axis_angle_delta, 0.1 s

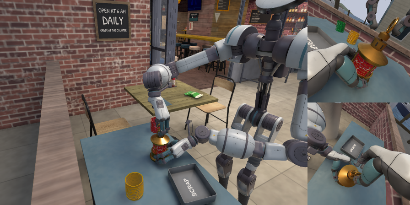R 684 -103 197, -3 -20 -98, 21 96 -21, 38, tips 22 30 153, 34 87 155, 9 89 154. L 667 -106 27, 50 -67 -55, -81 -59 -1, 87, tips 25 -5 153, 35 -110 154, 11 -114 154. Camera 1137 555 694, -49 -77 -41, -85 53 2

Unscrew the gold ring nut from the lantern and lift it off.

right position: -0.6 -0.7 -0.2; rotation: 0.99 -0.17 0.00 4.5; gripper: 1.4; thumb: 0.1 1.0 -0.3; index: -0.1 -0.5 -0.2; middle: -0.1 -0.5 -0.2
left position: 0.0 0.0 -0.9; rotation: -0.19 0.98 0.10 1.0; gripper: 7.3; thumb: -0.2 -3.6 -0.3; index: -0.2 2.0 -0.1; middle: -0.3 1.8 -0.1
